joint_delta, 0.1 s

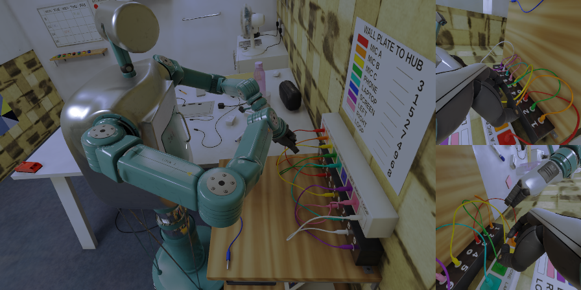R joints 83 28 -86 103 52 -51 -22, 538 -8 222, 64 -8 -77, -1 99 -12, 7, tips 17 31 107, 18 63 108, 7 44 74. L joints 49 42 -53 117 49 -60 -44, 501 115 183, 64 9 -76, 0 99 12, 8, tips 18 -31 106, 18 -63 108, 6 -44 74. Torso joints 354. Base. Camera 406 -685 778, -15 78 -60, 99 8 -15

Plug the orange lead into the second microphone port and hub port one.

R500490499488500502498500t500500500i500500500m500500500 L500500500499501500499501t500500500i500500500m500500500 B500500500
